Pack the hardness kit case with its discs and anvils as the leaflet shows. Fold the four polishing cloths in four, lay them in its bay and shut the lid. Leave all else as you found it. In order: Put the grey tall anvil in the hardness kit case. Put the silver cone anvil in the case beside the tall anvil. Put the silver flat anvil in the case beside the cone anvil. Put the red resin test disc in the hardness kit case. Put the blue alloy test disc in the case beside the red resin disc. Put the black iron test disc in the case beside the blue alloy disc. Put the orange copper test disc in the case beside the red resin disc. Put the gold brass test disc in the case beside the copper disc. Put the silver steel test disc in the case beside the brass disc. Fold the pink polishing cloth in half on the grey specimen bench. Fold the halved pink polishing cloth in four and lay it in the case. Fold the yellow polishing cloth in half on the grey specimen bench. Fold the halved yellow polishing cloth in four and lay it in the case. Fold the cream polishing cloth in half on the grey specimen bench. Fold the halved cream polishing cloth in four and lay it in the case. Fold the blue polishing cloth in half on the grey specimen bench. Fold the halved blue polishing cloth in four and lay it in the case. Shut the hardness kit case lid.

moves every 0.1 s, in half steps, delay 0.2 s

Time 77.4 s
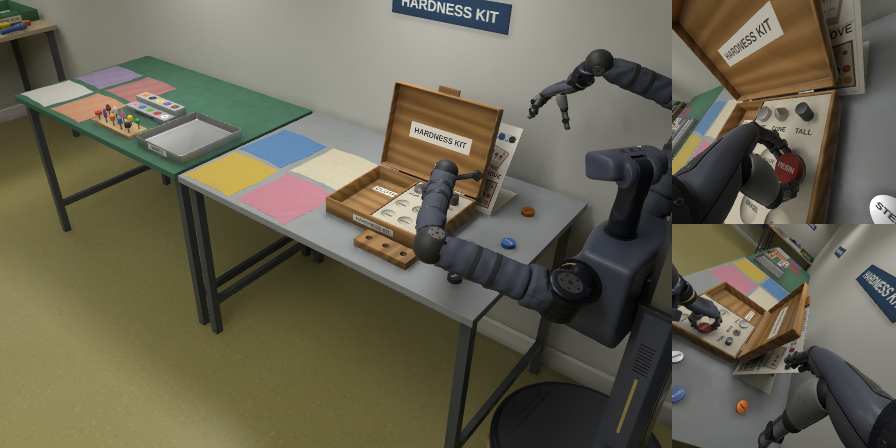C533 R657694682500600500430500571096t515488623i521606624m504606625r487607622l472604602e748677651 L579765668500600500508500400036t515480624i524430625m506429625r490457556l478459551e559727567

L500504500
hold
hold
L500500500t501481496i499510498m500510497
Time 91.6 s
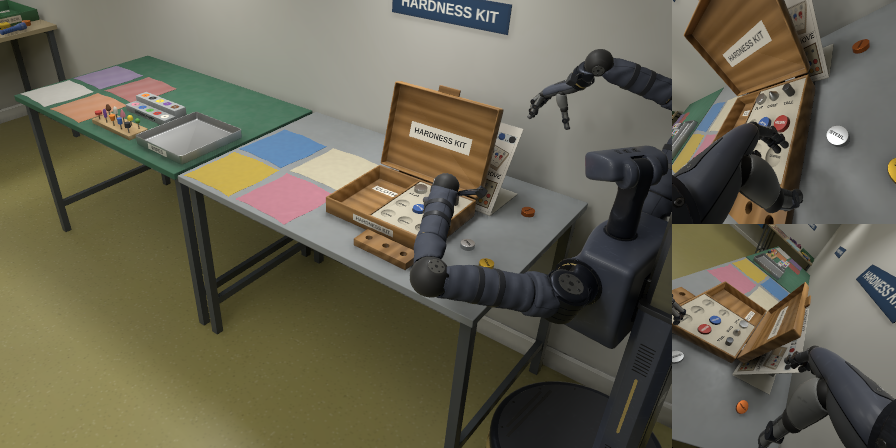C533 R657694682500600500430500571096t515488623i521606624m504606625r487607622l472604602e748677651 L577759635499600501498501400062t515492624i524415625m506415626r490460566l479461559e555729536

L519506420499506498500e515518427
L518510422499506498500e519518426
L519520426498506499500e520524431
L514536444
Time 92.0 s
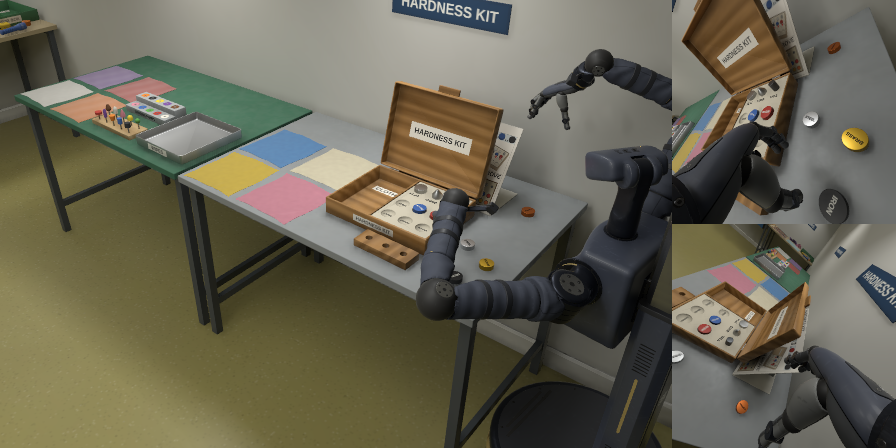C533 R657694682500600500430500571096t515488623i521606624m504606625r487607622l472604602e748677651 L582761618500600501493500400062t515492624i524415625m506415626r490460566l479461559e558732519

L506554471
L503556490
L501542498
L500526500
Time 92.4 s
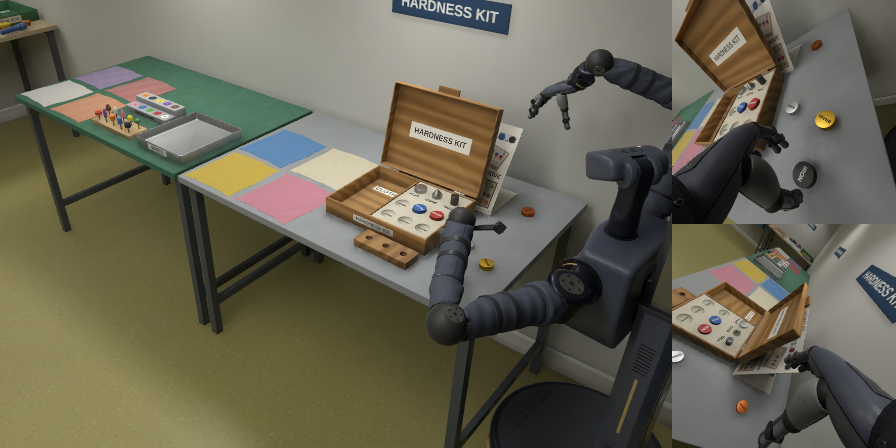C533 R658694682500600500430500571096t515488623i521606624m504606625r487607622l472604602e748677651 L585768605500600500491500400062t515492624i524415625m506415626r490460566l479461559e562738507

hold
hold
hold
hold
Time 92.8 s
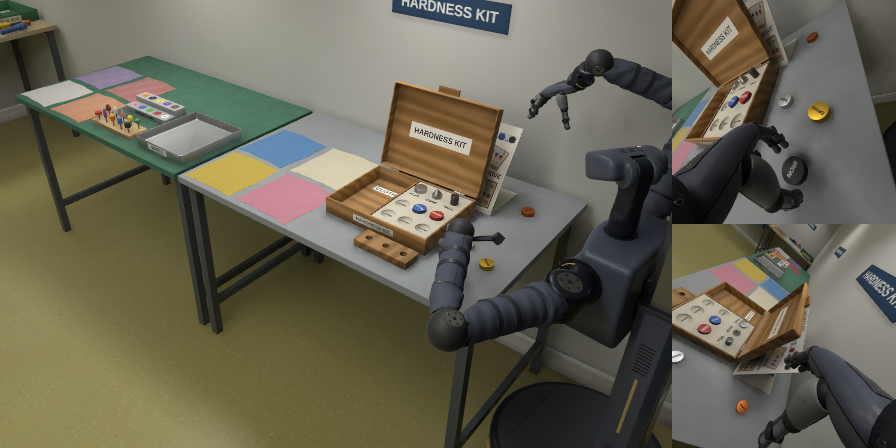C533 R657694682500600500430500571096t515488623i521606624m504606625r487607622l472604602e748677651 L585774605500600500491500400062t515492624i524415625m506415626r490460566l479461559e562740505

L500504500
L500510500
L500518500
L498524499
L498522499
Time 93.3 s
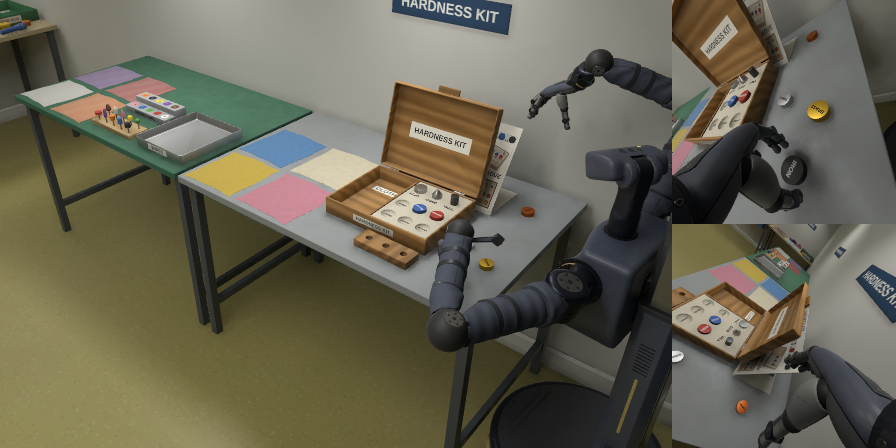C533 R657694682500600500430500571096t515488623i521606624m504606625r487607622l472604602e748677651 L585776605500600500491500400062t515492624i524415625m506415626r490460566l479461559e562740505

L500514500
L500506500
hold
hold
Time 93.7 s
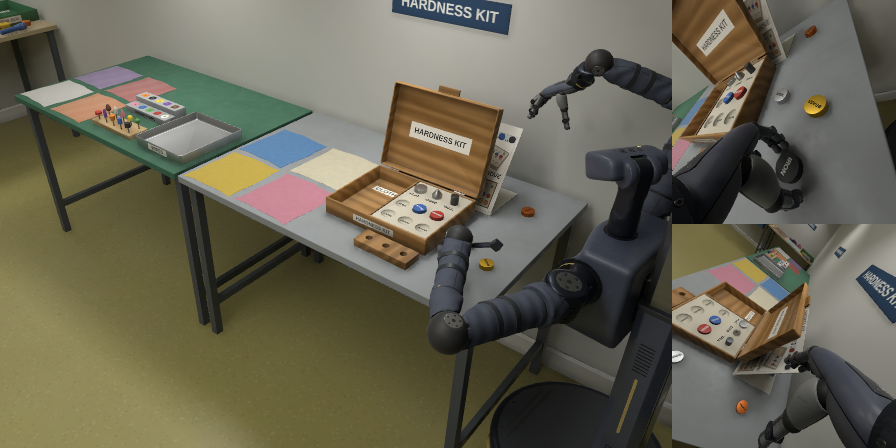C533 R657694682500600500430500571096t515488623i521606624m504606625r487607622l472604602e748677651 L585780605500600500491500400062t515492624i524415625m506415626r490460566l479461559e562742505

Lt500496500i500504500m500504500
Lt500495500i500505500m500505500
Lt500495500i500505500m500505500
Lt500496500i500505500m500505500
Lt500496500i500505500m500505500
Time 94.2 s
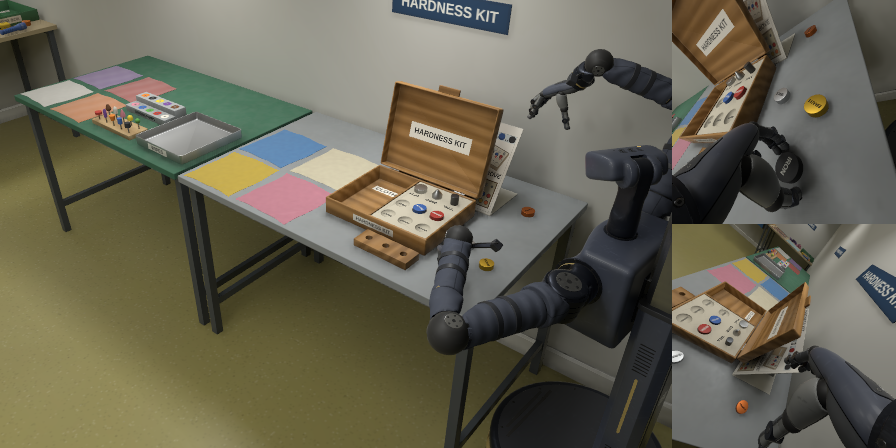C533 R657694682500600500430500571096t515488623i521606624m504606625r487607622l472604602e748677651 L585780605500600500491500400054t515488624i524419625m506419626r490460566l479461559e562742504

Lt500496500i500505500m500505500
Lt500496500i500505500m500505500
Lt500496500i500505500m500505500
Lt500496500i500505500m500506500
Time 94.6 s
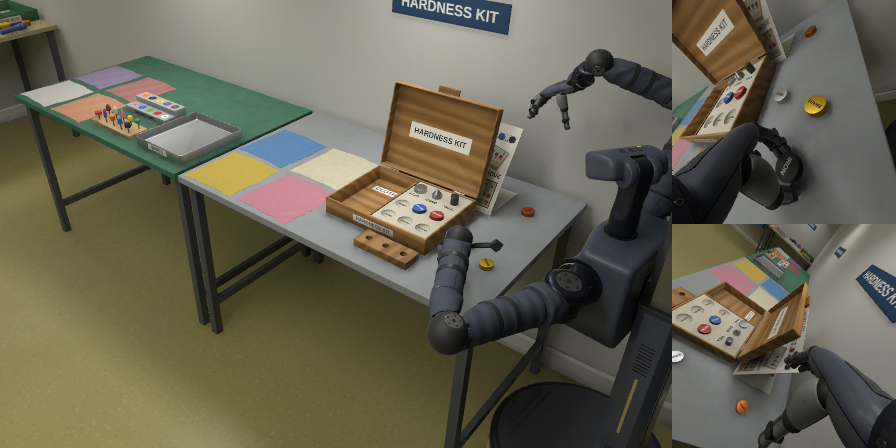C533 R657694682500600500430500571096t515488623i521606624m504606625r487607622l472604602e748677651 L585780605500600500491500400044t515484624i524425625m506425626r490460566l479461559e562742504

Lt500501500i500501500m500503500
Lt501490498i499504499m500504498r500500499
Lt502480496i499508498m500508497r500500497l501499498
Lt502472493i498512497m500511496
Lt502474493r500500497l501500497
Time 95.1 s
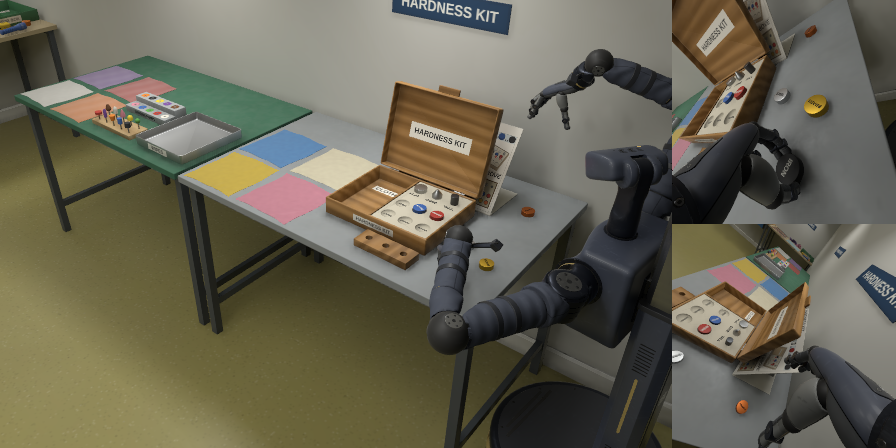C533 R657694682500600500430500571096t515488623i521606624m504606625r487607622l472604602e748677651 L585780605500600500491500400039t515482624i524429625m506429626r490460566l479461559e562742505

Lt502474493i498514497m500513496r500500497l500500498
Lr500500497l500500498
Lr500500497l500500498
L500498500
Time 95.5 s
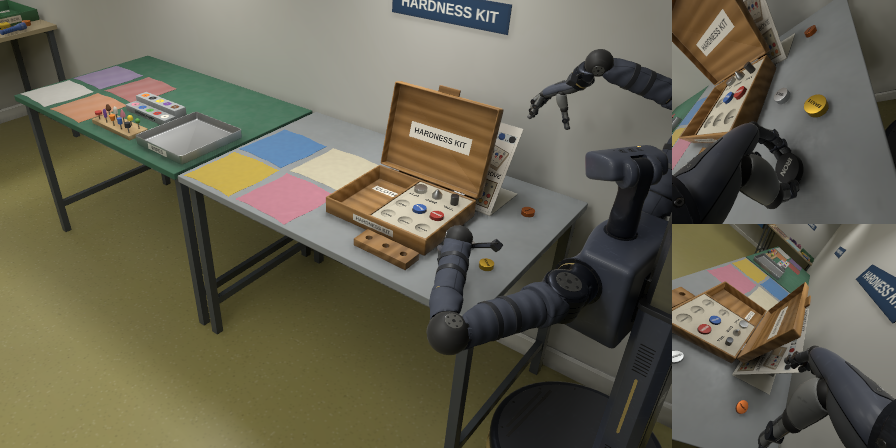C533 R657694682500600500430500571096t515488623i521606624m504606625r487607622l472604602e748677651 L585780605500600500491500400036t515480624i524429625m506429625r490460561l479460555e562742504

L500488500r500499497l500499498
L500472500
L502454501
L501438502r499499498l500499498
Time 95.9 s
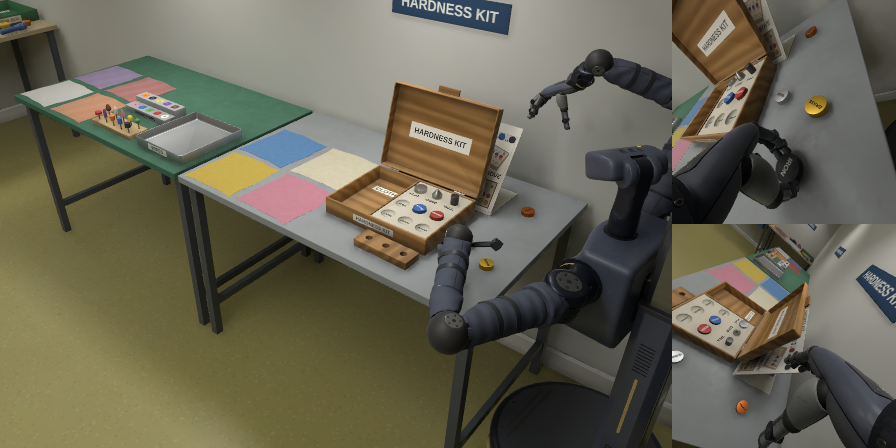C533 R657694682500600500430500571096t515488623i521606624m504606625r487607622l472604602e748677651 L585778605500600500491500400036t515480624i524429626m506429625r490460559l479460553e562741505

L496430515e491472524
L489434532e487466540
L481454553r500498499l500499499e482470555
L474476568e481476567
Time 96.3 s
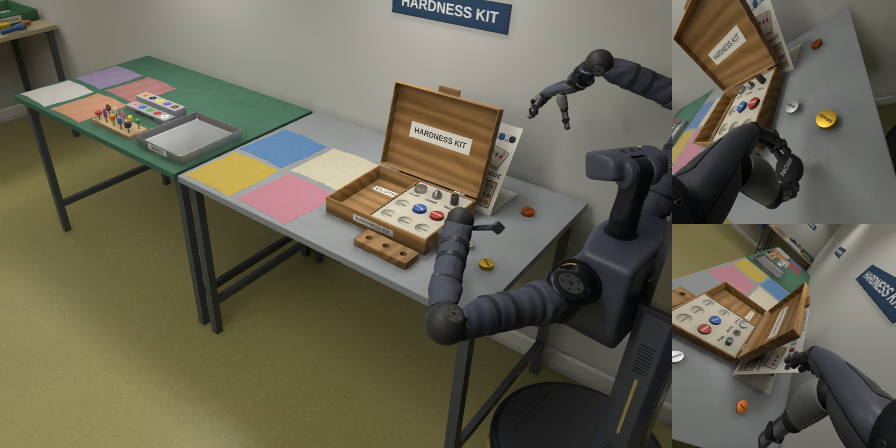C533 R657694682500600500430500571096t515488623i521606624m504606625r487607622l472604602e748677651 L584765607500600500491500400036t515480624i524429626m506429625r490459556l478459551e561738508

L472490575e482482570
L472494577e485486568
L472496575e488488570
L474496576e492488571
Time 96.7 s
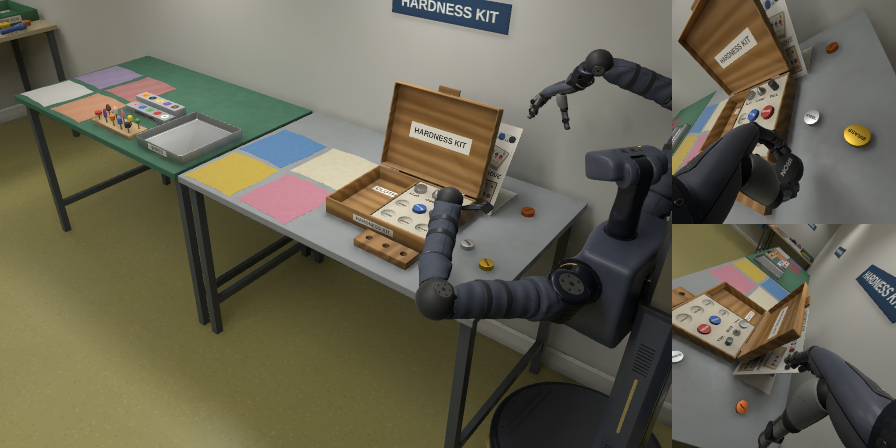C533 R657694682500600500430500571096t515488623i521606624m504606625r487607622l472604602e748677650 L578760622500600499491499400036t515480624i524429626m506429625r490457556l478458551e557732521

L474494576e495490567
L472494577502500501500e499492570
L472494577e501494569
L472496575e505494570
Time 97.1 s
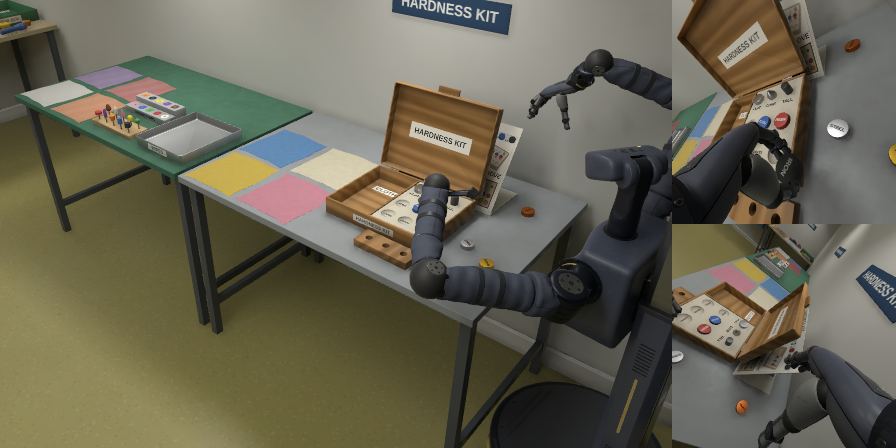C533 R657694682500600500430500571096t515488623i521606624m504606625r487607622l472604602e748677650 L571759641501600499491499400036t515480624i524429626m506429625r490457556l478458551e555729541

L472494575
L472494575
L474494576
L474494576
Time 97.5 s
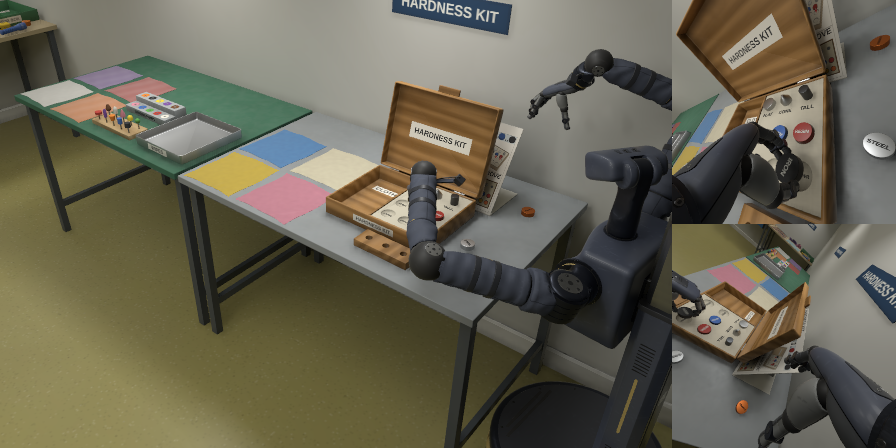C533 R657694682500600500430500571096t515488623i521606624m504606625r487607622l472604602e748677650 L566758656501600499490500400036t515480624i524429626m506429625r490457556l478458551e556728553

L472494575
L472494575e532494578
L472494575
L473494573
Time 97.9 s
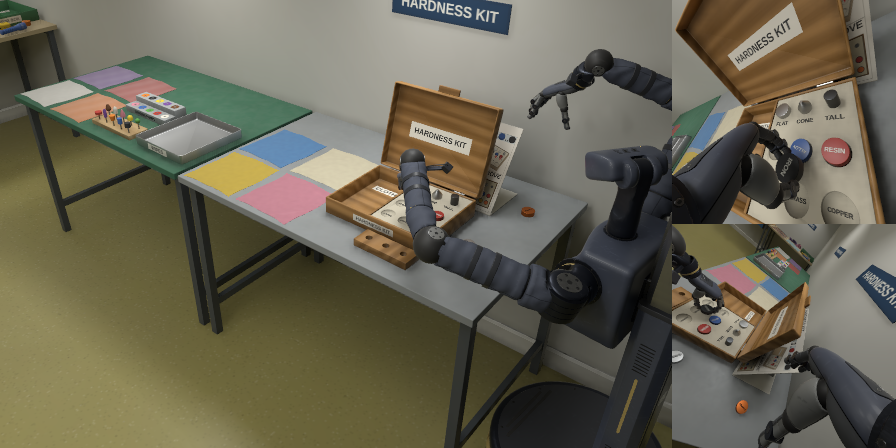C533 R657694682500600500430500571096t515488623i521606624m504606625r487607622l472604602e748677650 L559758672501600499490499400036t515480624i524429626m506429625r490457556l478458551e560729570

L478510562
L485522546
L491528524
L496526507
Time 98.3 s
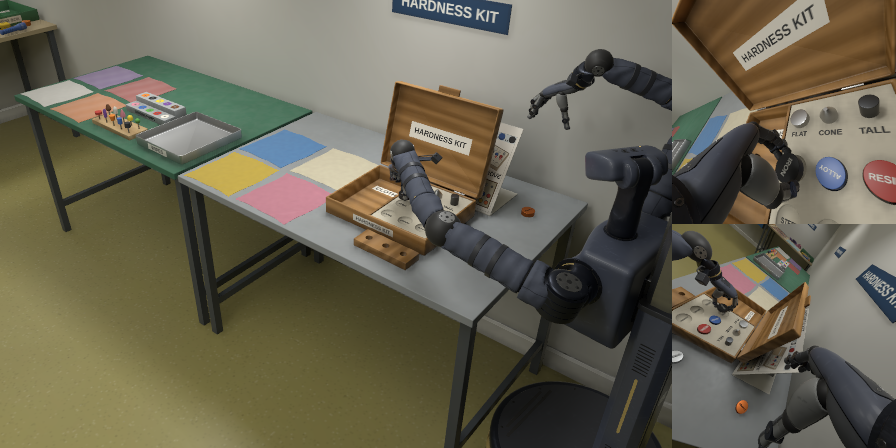C533 R657694682500600500430500571096t515488623i521606624m504606625r487607622l472604602e748677650 L554759687501600499490500400036t515480624i524429626m506429625r490457556l478458551e570729588

L499514498
L501504498
hold
hold
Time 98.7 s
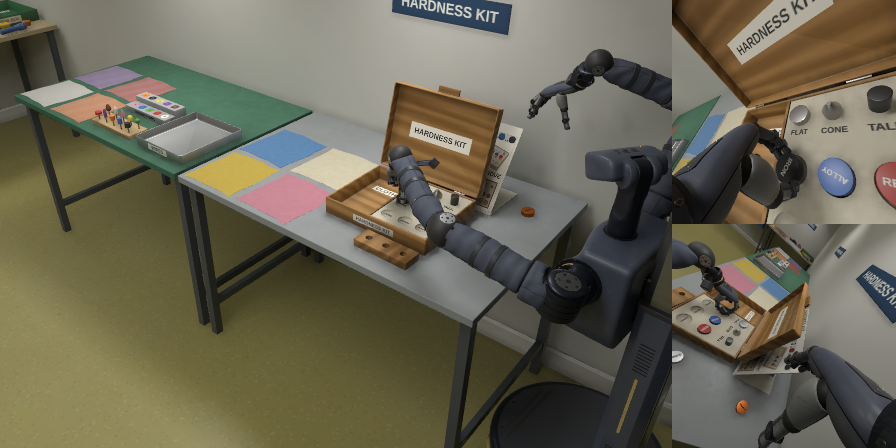C533 R657694682500600500430500571096t515488623i521606624m504606625r487607622l472604602e748677650 L553764689500600500491500400036t515480624i524429626m506429625r490457556l478458551e571732591

hold
L498502499
L498504499
L500506500
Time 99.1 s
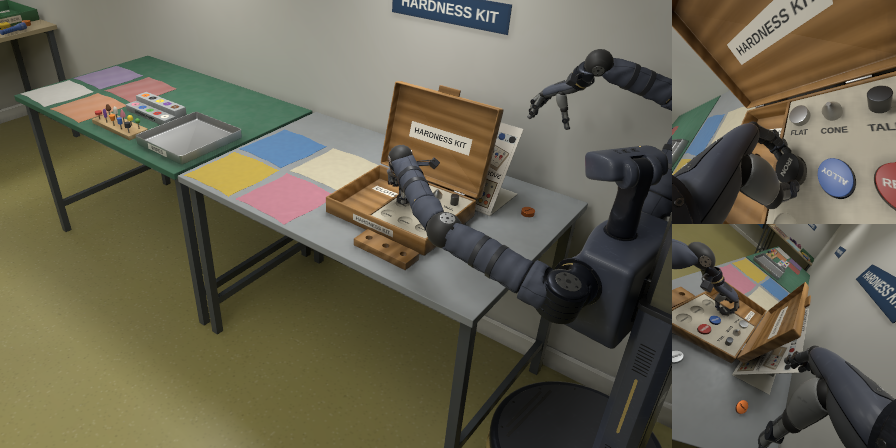C533 R657694682500600500430500571096t515488623i521606624m504606625r487607622l472604602e748677650 L553764689500600500491500400036t515480624i524429626m506429625r490457556l478458551e571732591

L500506500
L501508498
L501506498
hold
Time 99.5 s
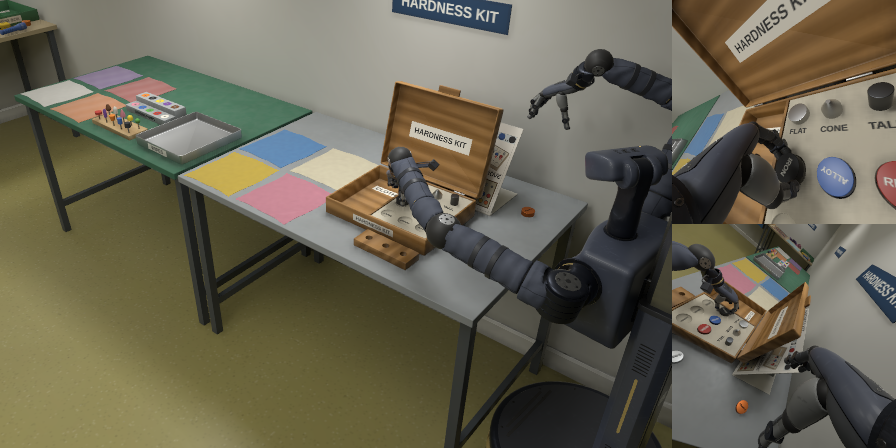C533 R657694682500600500430500571096t515488623i521606624m504606625r487607622l472604602e748677650 L553766689500600500491500400036t515480624i524429626m506429625r490457556l478458551e571733591

L500500500
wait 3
Lt501487498i500507499m500507498
Lt501500500i500501500m500501500
Lt500501500i500499500m500499500
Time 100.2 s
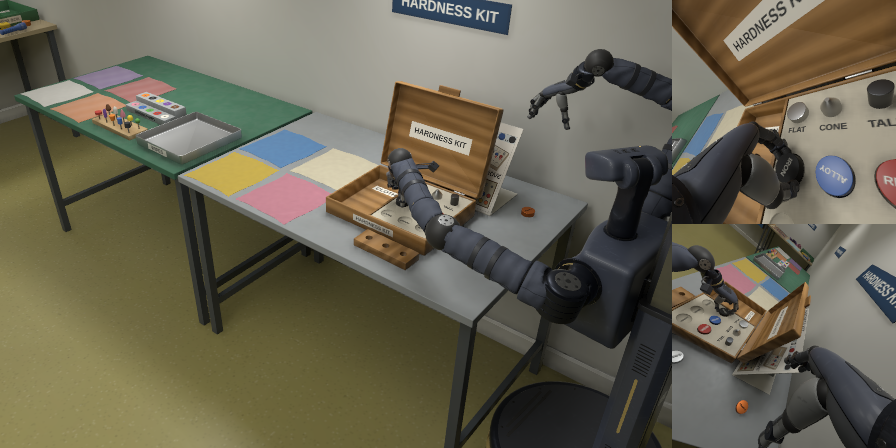C533 R657694682500600500430500571096t515488623i521606624m504606625r487607622l472604602e748677650 L553766689500600500491500400036t515480624i524429626m506429625r490457556l478458551e570733591

Lt500502500i499497500m500497500
Lt500503500i499496500m500496500
L500500500t500507500i500492500m500492500r500501502l500501501
Lt500505500i500493500m500493500r500503503l501503503
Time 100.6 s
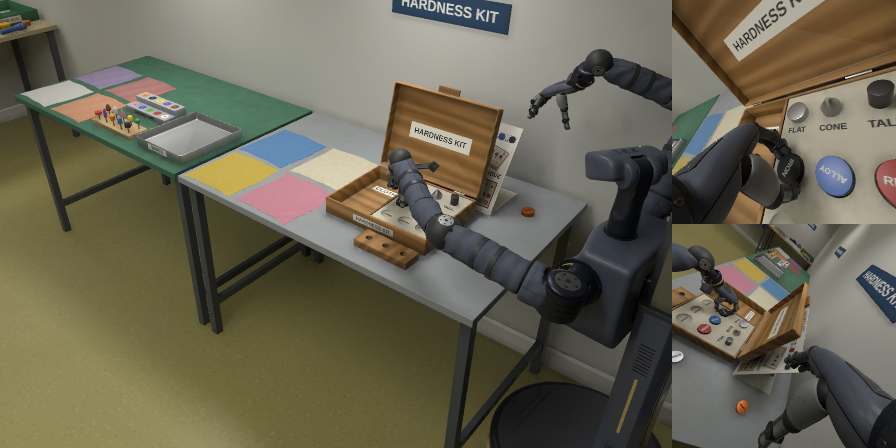C533 R657694682500600500430500571096t515488623i521606624m504606625r487607622l472604602e748677650 L553766689500600500491500400040t515483624i524427626m506427626r490457556l478458551e570733591

Lr500502506l501503504
Lr500501504l501501506
Ll500500505
Lr500500502
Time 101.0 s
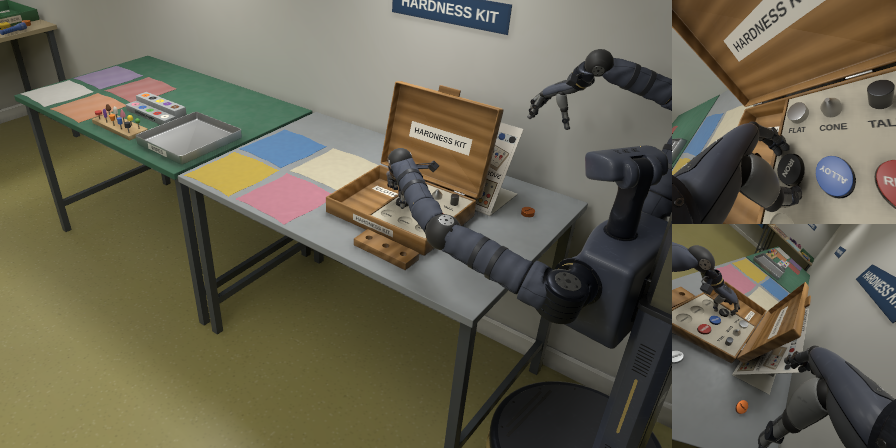C533 R657694682500600500430500571096t515488623i521606624m504606625r487607622l472604602e748677650 L553766689500600500491500400054t515488625i524419626m506419626r490460559l478461553e571733591

Lt500499500r500500502
Lr500500502l501500501
Lr500500502l501500501
Lr500500502
L500492500t500504500i500495500m500495500r500500502
